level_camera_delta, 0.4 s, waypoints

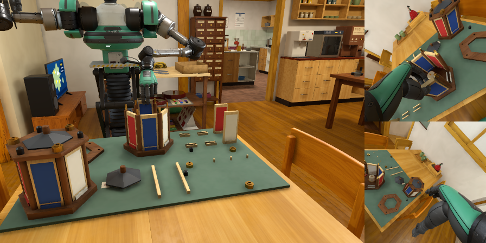R -579 -90 918, 1 100 0, 55 -1 -83, 96, tips 15 -12 123, 21 106 124, 4 106 125, -13 107 122, -28 104 102. L -167 274 1033, -2 100 2, -18 -2 98, 7, tips 17 -39 124, 22 -62 124, 4 -61 123, -10 -40 66, -21 -39 60. Base. Camera 468, 0 34 94, 100 0 0

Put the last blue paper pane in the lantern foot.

R500500500 L501500494500500500493t500486495i500506498m500506497r500500500l500500500 B500500500
